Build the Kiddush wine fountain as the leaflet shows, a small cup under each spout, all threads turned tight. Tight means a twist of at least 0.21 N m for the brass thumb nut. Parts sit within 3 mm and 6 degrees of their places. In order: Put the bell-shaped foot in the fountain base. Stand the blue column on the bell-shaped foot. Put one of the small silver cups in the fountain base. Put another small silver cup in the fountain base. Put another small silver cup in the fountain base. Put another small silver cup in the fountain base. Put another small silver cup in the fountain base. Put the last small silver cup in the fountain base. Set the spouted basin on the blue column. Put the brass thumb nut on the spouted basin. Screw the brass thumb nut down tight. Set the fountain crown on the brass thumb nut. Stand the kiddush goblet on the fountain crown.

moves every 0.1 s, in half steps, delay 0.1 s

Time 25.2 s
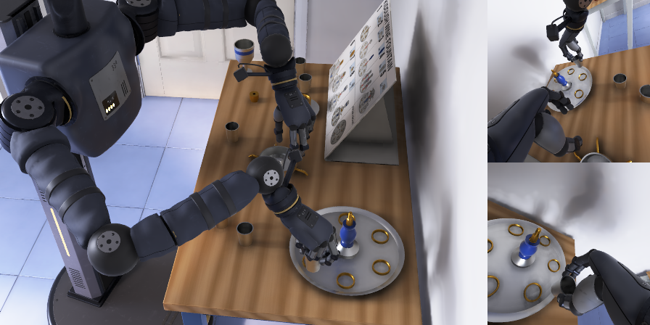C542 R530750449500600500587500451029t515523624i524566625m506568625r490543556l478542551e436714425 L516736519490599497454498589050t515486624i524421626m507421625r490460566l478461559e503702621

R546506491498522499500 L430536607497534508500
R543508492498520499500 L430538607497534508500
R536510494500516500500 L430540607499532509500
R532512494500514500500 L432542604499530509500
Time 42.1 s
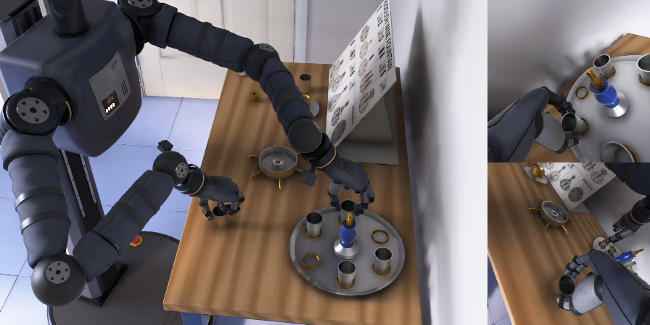C542 R478762490500600500591500541033t515521625i524570626m507570626r490540566l479539560e410721414 L552759489502600502402502518030t515477624i524434625m506431625r490458556l478458551e504713571

Rt500504499i500499500m500498499
Rt501511498i499497499m500496498r500500498l500501498
Rt501515498i499496499m500494498r500500497l501500497
R499500502t501511498m500495498r500500497l501501497
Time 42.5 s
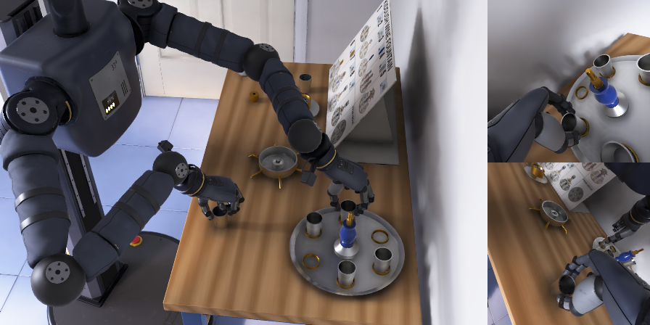C542 R478762490500600500591500541031t515523624i524569626m506569625r490540565l478539559e410721414 L552759489502600502402502519030t515477624i524434625m506431625r490458556l478458551e504713571

Ri499494498m500494498r500500497l501501497
Rr500500497
Rt500511498r500500497l500500498
R500498500t501512497r500500497l500500498 Lt501489498i499506499m500506498r500499500
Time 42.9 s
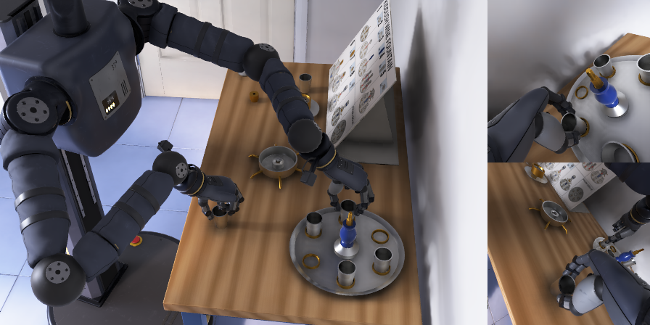C542 R478762490500600500591500541031t515523624i523569625m507568625r490540561l479540555e410721414 L552759489502600502402502518030t515477624i524434625m506431625r490458556l478458551e504713571

R500494500l500500498 L500500500t500496499i500502499m500502499r500499500
R500488500t501513497r500501497l500501498 L500502500t500501500i500499500m500499500r500501500
R501484498l500501498 Lt500502500i500498500m500498500r500501500
R504482498500502500500 L500496500t500503500i500497500m500497500
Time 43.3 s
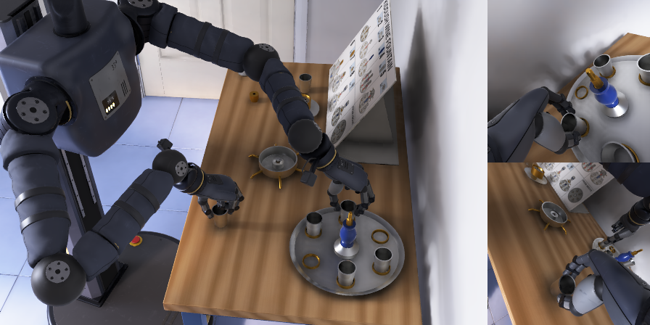C542 R478760490500600500591500541031t515523624i523569625m507568625r490541558l479541552e410721413 L552760489502600502402502518033t515479624i524433626m507430625r490458556l478458551e504713571

R512482494m499494498r499501499l500501499e510486497 L500476500t500504500i500496500m500496500
R516484492500504500500i500494499e511484498 L500452500t500507500i500490500m500492500r500500503l501502502
R522486486500506500500 L499434504500498500500t500504500m500494500r500501504l501502505
R526486484500506500500t501514497i499493499m500493498r500502499 L499426512500496500500r500501507l500501504
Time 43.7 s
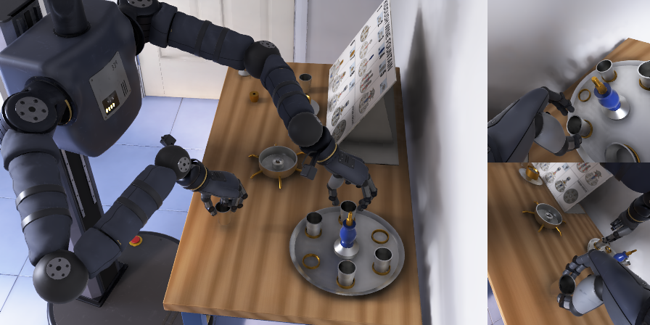C542 R481757489500600500592500539030t515523624i524569625m506568625r490542556l478542551e412718413 L552753489502600502402502518045t515484624i524425626m507423625r490458558l479460552e505711571

R531486481500506500500 L495430538497492500500l500501503
R536486477500508500500 L492436569493488500500r500501504l500500503
R542486476500508500500 L490448599491486499500r500500502l500500503e515488595
R542488476498510499500 L489458618488484499500r500500502l500500503e508492615
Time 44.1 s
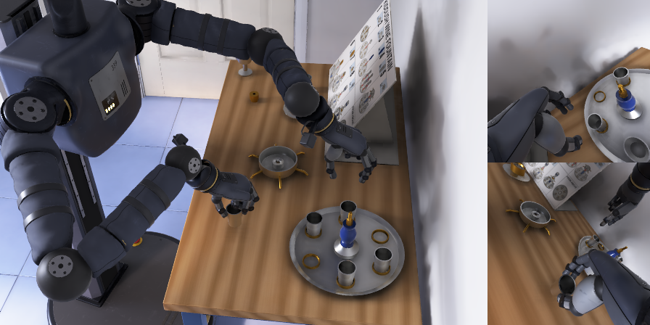C542 R488754484500600501594500534030t515523624i524569625m506568625r490543556l478542551e414716413 L551739498503600498401503512049t515485624i524421626m507421625r490460564l478461557e508706578

R543490475498510499500 L486466628488482499500
R544492473500512500500 L484474631488480499500
R544492473500512500500 L484482631488478499500
R544492473500512500500 L485486633488478499500
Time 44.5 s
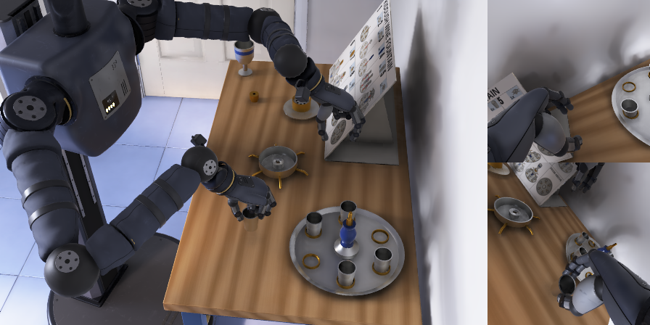C542 R496752479500600500596500528030t515523624i524569625m506568625r490543556l478542551e418715414 L549732522505599491400505500049t515485624i524421626m507421625r490460566l478461559e507706604

R546494471498510499500 L484490634488478499500e456496626
R544496473498510499500 L484494634487478501500e445488623
R544496473500512500500 L484498631486476499500e432484624
R544498473500512500500 L484502631487476498500
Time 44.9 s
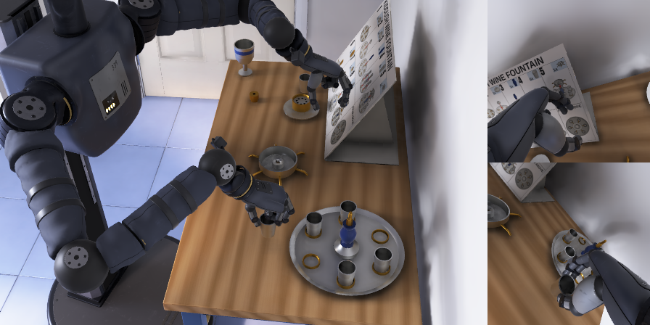C542 R507751473500600500598500519030t515523624i524569625m506568625r490543556l478542551e422715416 L545730553509598481402505481049t515485624i524421626m507421625r490460566l478461559e498706630

R544500473498510499500 L484506631487478498500
R546500471498510499500 L484508631487478498500
R544502473501510498500 L484510631488478499500
R542504473501510498500 L485516630488478499500
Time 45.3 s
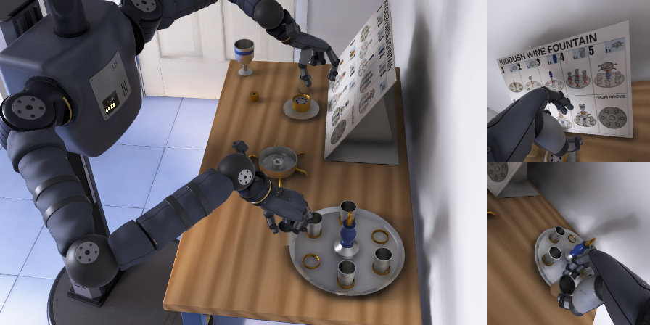C542 R515751467499600500599501512030t515523624i524569625m506568625r490543556l478542551e426714418 L542731577514596474406505466049t515485624i524421626m507421625r490460566l478461559e479699654

R538506475498510499500e517496510 L484524627488480499500
R534508477498508499500e519490509 L484532627488480499500
R530510482500506500500e517496510 L485542623488480499500
R526512484500506500500 L486554611490482497500e424450516
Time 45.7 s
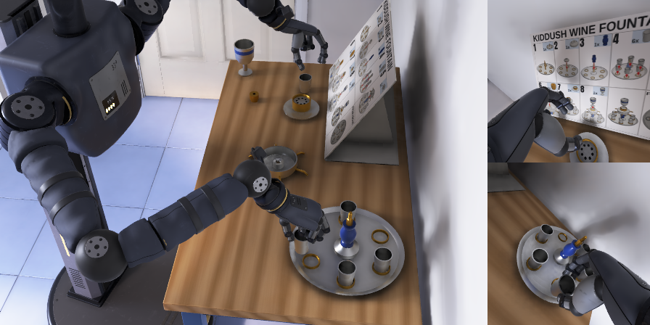C542 R524752462500600500600500505030t515523624i524569625m506568625r490543556l478542551e430713420 L539737607520593468413502450049t515485624i524421626m507421625r490460566l478461559e455683668

R521512485 L490566582491486499500
R514514491498504499500 L494572552494490498500
R509514494 L497566525497494500500
R504512498 L500552507
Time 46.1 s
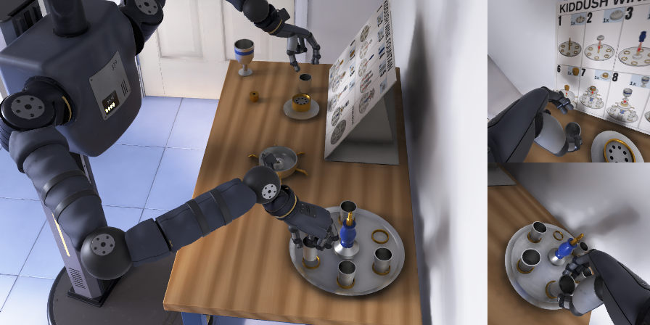C542 R528755459500600500600500502030t515523624i524569625m506568625r490543556l478542551e432714422 L537751623524590465418500443049t515485624i524421626m507421625r490460566l478461559e445676670

R501506498t500514497i499492498 L498528499
L498508499501500498500
hold
hold
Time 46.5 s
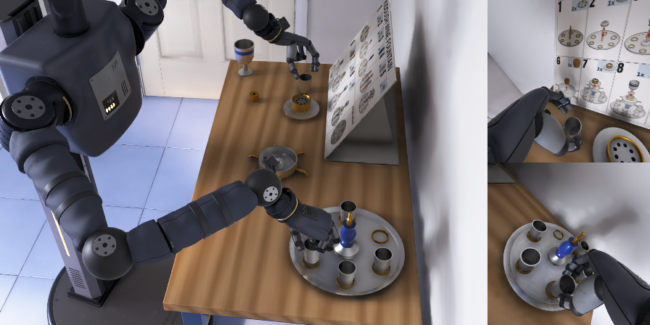C542 R529756459500600499600500502030t515523624i524568625m506568625r490543556l478542551e433715423 L537756623525590464418499442049t515485624i524421626m507421625r490460566l478461559e447678670

R498506499503500500500
R500514497507500497500
R500516497
R498512499
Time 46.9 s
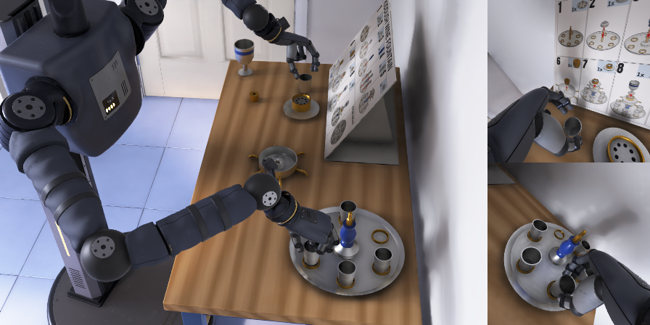C542 R529758459501600502600499502030t514523624i524568625m506568625r490543556l478542551e432716422 L537756623525590465418500442049t515485624i524421626m507421625r490460566l478461559e447678670

L500500500
hold
hold
hold
R500500500t501511498i499494499m501495499 L500516500t500496500i500505500m500504500
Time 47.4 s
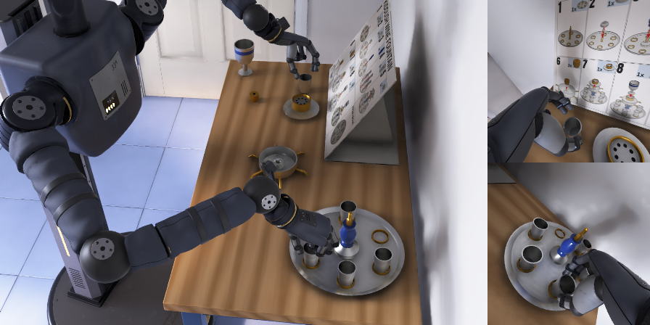C542 R529759459501600502600499502030t514523624i524568625m506568625r490543556l478542551e431717422 L537756623525590465418500442049t515485624i524421626m507421625r490460566l478461559e447678670

R500502500t500504500i500498500m500498500 L500530500t500495500m500505500
Rt500499500i500501500m500501500 L500532500i500506500m500505500
R500500500t500498500i500502500m499502500 L500520500t500496500i500506500m500505500
R500494500t500497500i500503500m500503500 L498510499t500496500i500506500m500505500
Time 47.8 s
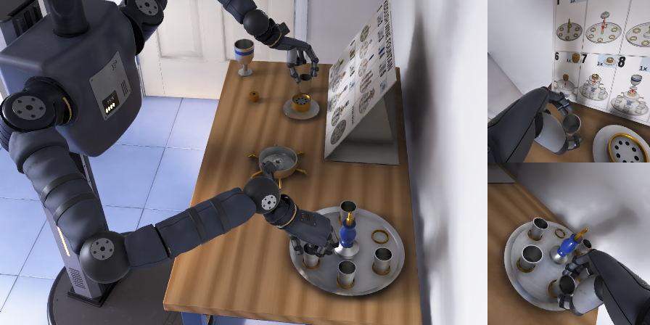C542 R529760459501600502600499502031t514522624i524569626m506568626r490543556l478542551e431717422 L537760623525590465418500442041t515481624i524426626m507425625r490460566l478461559e449680669

R500488500t500496500i500504500m500504500 Li500506500m500505500
R500484500t500489500i500512500m500513500r500498504l501498502 Lt500496500i500506500m500505500
R500484500t501482500i500519500m500520500l500499503 Lt500498499i499502499m500501499
R498482499t501477500i499521500m500524500r500498507l500498506 Lt500492499i499503499m500502499r500500499l501500499
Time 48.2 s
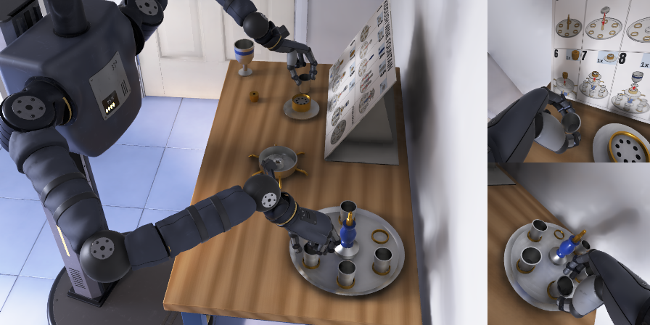C542 R529758459501600502600499502044t514516624i524576626m506575626r490543557l478541552e431716422 L537762623525590465418500442032t515479625i524433626m507431626r490460566l478461559e449680669

R496480502t501484500i499516500r500500504l500499504 Lt501486497i499505498m499505498r500500497l501500497
R495480506r500500504l500500502 Lt501485497i499507498
R495480511l501500502 L500494500t501485497i499508498m500507498r500500497l501500497
R492482514r500500502 L500476500t501486497r500500497
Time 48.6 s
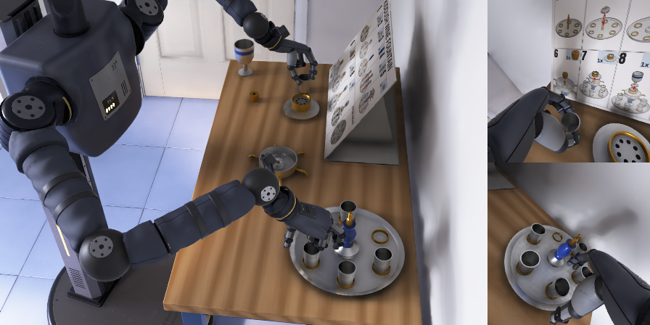C542 R528754460501600502600499502090t515494625i523599626m506599626r490541563l478540557e432714422 L537762623525590465418500442030t515477624i524433625m506431625r490460563l479461557e449680669

R488482516r500500502 L500450500r500500497l500499498
R485482521l500500501 L500420497r500500497l500500498
R482480524r500499501 L501398491500502500500
R480482528 L507390470500504500500r500499497l500499498
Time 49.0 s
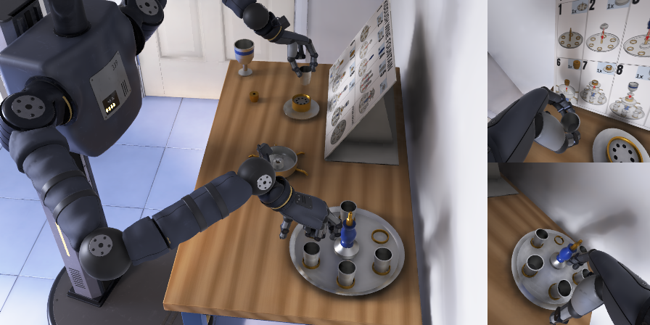C542 R527750462501600502600499502090t515494625i523599626m506599626r490541565l479539558e432713422 L537755623525590465419500442030t515477624i524433625m507431625r490460560l479460554e446677670

R479484529 L513394445500506500500
R479486532 L518408417500508500500
R478486534 L524422399500508500500r499499499l500499499
R479486536 L527438388500508500500
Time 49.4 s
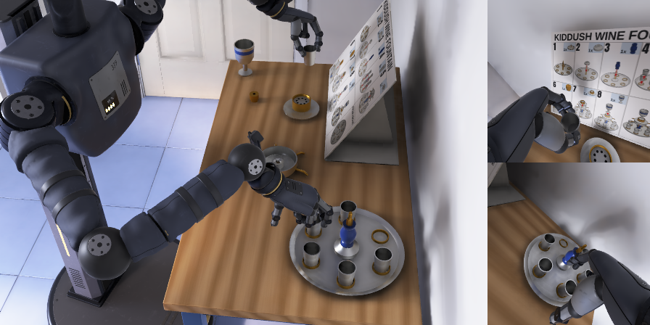C542 R522746469501600502600499502090t515494625i523599626m506599626r490540566l478539559e432713421 L539730612524590464416500445030t515477624i524433625m507431625r490459557l479459552e447677670

R478486534 L529450382498508499500
R478488534 L528462380498508499500r500499499
R478488534e508492503 L529468375500510500500e623568419
R475488534 L528476372500512500500
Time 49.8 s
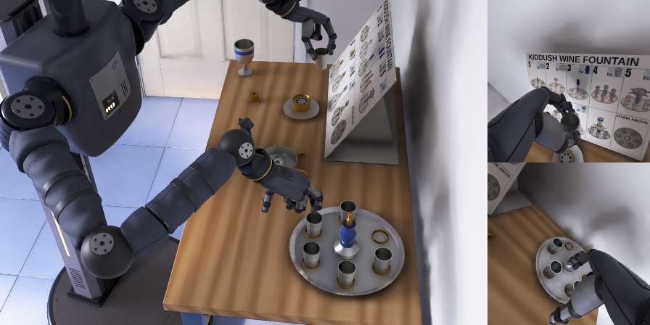C542 R517743477501600502600498502090t515494625i523599626m506599626r490540566l478539559e433713422 L545719587522590462413500450030t515477624i524433625m507431625r490458557l478459551e471694660

R475488534 L528480372500512500500
R475490534 L528488372500512500500
R477488535 L528494372500514500500
R477488535 L528498370498516499500
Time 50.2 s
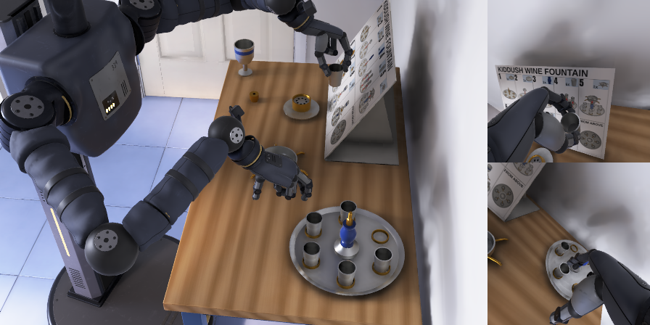C542 R512741484501600502600499502090t515494625i523599626m506599626r490540566l478539559e435712423 L551714560518590461409499458030t515477624i524433625m507431625r490458556l478459551e493703639

R478490534 L527502371498516499500e551504396
R479490529 L528508372500516497500e541500399
R480488528 L530512374500516497500e534500396
R482490524 L530520374500516500500e525502397
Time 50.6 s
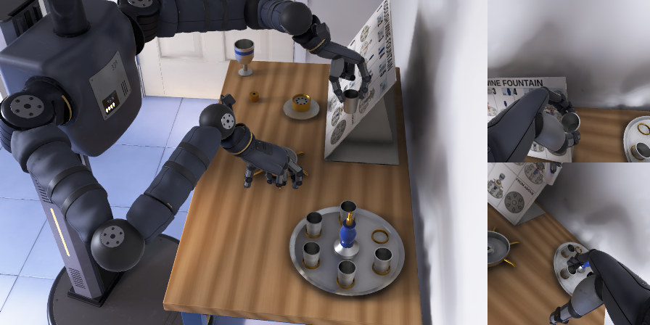C542 R507739491501600502600499502090t515494625i523599626m506599626r490540566l478539559e437712425 L557715533513590459405499469030t515477624i524433625m507431625r490458556l478459551e505705616

R485490524 L529524375498516499500
R486492522 L528532377498516499500
R489492519 L528540380498516499500
R489492515 L527552384498516499500
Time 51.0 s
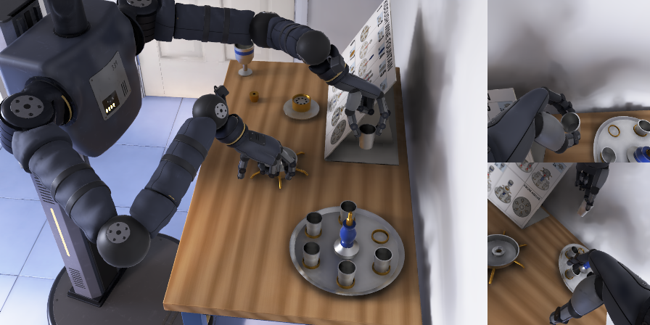C542 R504737496501600502600499502090t515494625i523599626m506599626r490540566l478539559e440711427 L563720506508590458402499481030t515477624i524433625m507431625r490458556l478459551e509705593

R491494513 L526564390498516499500
R492494511 L522582405498514499500
R494496508 L520594425498514499500e479524433
L513602455498510499500e482530460
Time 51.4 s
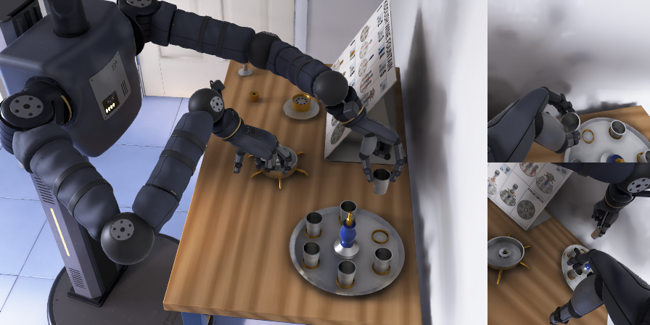C542 R502735499501600502600499502090t515494625i523599626m506599626r490540566l478539559e441711428 L568733482502590457400499492030t515477624i524433625m507431625r490458556l478459551e506708573

L509598481498506499500e485534484
L504582498
L503556502
L499530502
